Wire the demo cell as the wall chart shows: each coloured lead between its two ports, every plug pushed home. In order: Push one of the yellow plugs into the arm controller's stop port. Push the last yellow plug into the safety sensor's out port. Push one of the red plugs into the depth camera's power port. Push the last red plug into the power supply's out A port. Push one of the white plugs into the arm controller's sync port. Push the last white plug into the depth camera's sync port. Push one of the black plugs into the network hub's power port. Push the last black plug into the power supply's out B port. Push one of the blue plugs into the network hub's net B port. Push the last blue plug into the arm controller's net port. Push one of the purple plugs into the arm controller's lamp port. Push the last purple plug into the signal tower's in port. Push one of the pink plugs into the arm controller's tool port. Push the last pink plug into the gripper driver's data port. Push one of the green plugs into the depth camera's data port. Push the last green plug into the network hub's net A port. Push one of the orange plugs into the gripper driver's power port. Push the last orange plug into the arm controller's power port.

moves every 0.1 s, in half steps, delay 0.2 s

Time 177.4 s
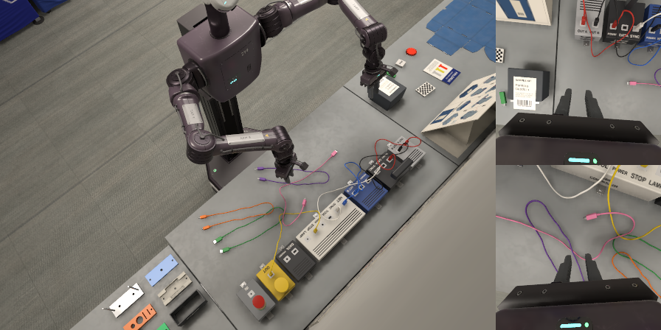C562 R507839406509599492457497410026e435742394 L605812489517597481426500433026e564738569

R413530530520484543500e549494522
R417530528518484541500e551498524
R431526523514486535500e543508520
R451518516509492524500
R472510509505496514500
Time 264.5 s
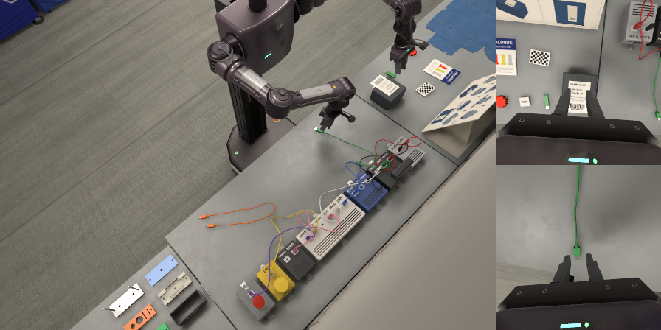C562 R552848476479597510457500410029e501757446 L639812520517597482426500433029e599748600

R496502500
hold
hold
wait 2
R496506500500502500500
R496514500e508498508
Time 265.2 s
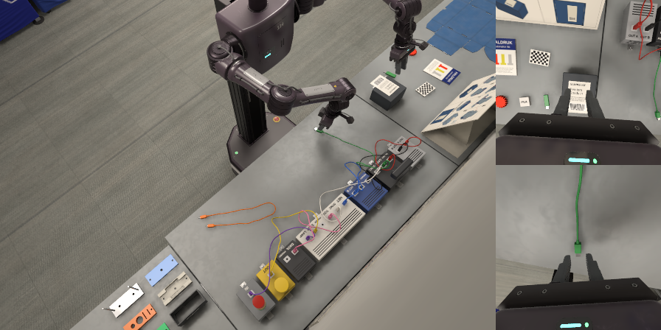C562 R550850477476596512458501409029e503756447 L639812520517597482426500433029e599748600

R498524502500504500500e515494515
R498532502498506500500e513500517
R496534502498506500500e509506514
R496530502500506500500e509512512
R496520500
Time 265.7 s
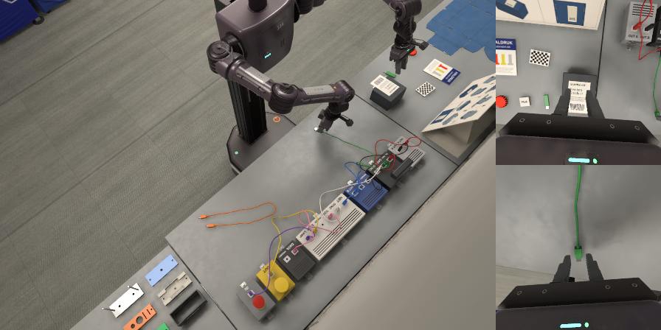C562 R550855478475596512455500411029e504755449 L639811520517597482426500433029e599748600

R496512500500502500471
hold
hold
hold
hold
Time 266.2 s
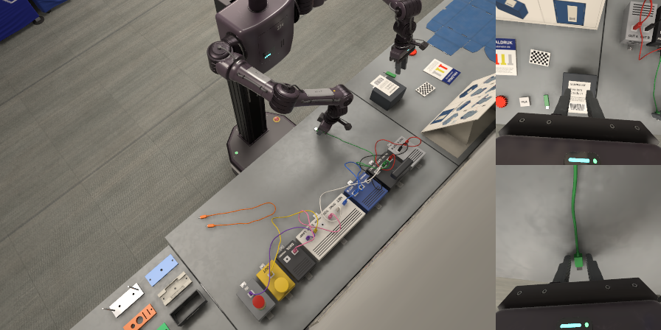C562 R550861478475596513452500412023e505757450 L639812520517597482426500433029e599748600

hold
R498496500
R496478500498502494500
R498456496495504488500
R507438474489504479500
R518430449483506471500
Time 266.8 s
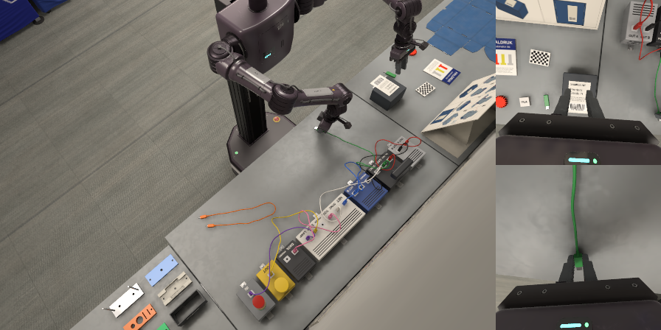C562 R550858478479597512451500413015e504756449 L639812520517597482426500433029e599748600

R532432423478510465500
R540440406474510461500
R545444400472510459500
R545448398472510459500
R543452400470510459500e457474476
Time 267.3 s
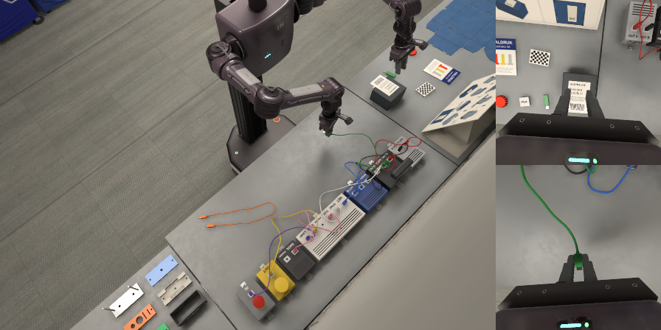C562 R559840459510599492445499417015e491744436 L639812520517597482426500433029e599748600

R540456402470510459500e467478482
R540460402470510461500
R540464402468510460500
R538468402468510460500
R538474402468510460500
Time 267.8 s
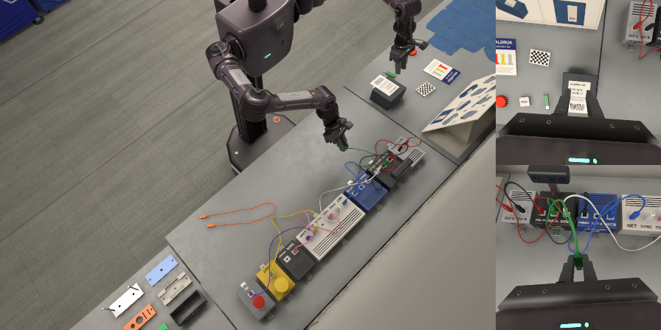C562 R571828431543583463436499423015e480737430 L639812520517597482426500433029e599748600

R538480406468510462500e500514500
R538488412468510464500e520518507
R540502422469508467500e532534511
R539518434471508471500e537558516
R534534450477506477500e537572520
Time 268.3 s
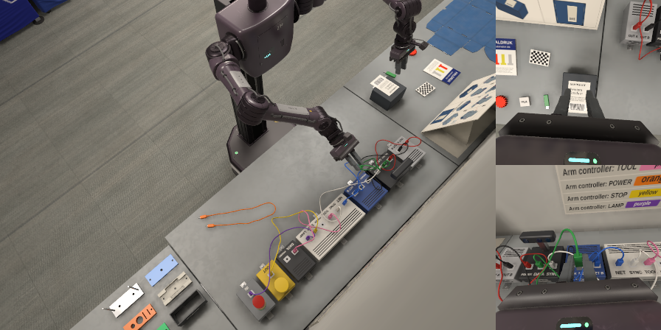C562 R582823404561549437429500430015e478740428 L639811520517597482426500433029e599748600

R526542467483504483500e535576524
R513544487490502490500e519570519
R504544498e511556517
R498544502e507550514
R498538504e507542514
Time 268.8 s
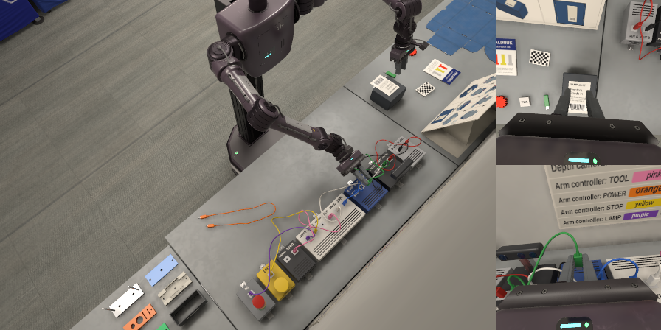C562 R590833394564528428425501434015e485757432 L639812520517597482426500433029e599748600

R498530504e509532514
R498518502e504526510
R496510502e500522506
R496506500e498518504
hold
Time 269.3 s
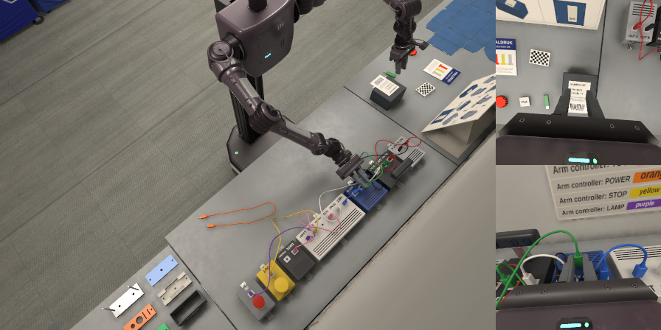C562 R590841394564528428425501434015e486766435 L639812520517597482426500433029e599747600

hold
hold
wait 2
R490500508
R481500513
R479500513498500500500
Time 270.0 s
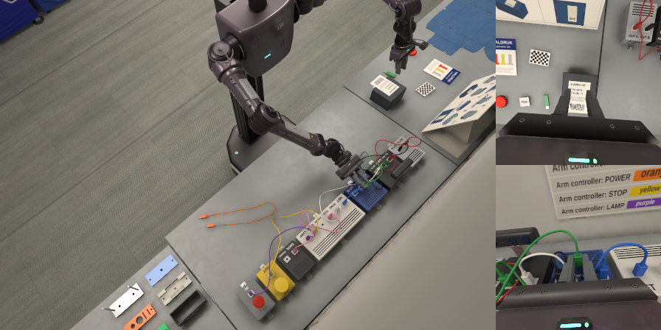C562 R590842394564528428425501433015e485767435 L639812520517597482426500433029e599748600

R481502511
R488502507
hold
R498500502
R498504502
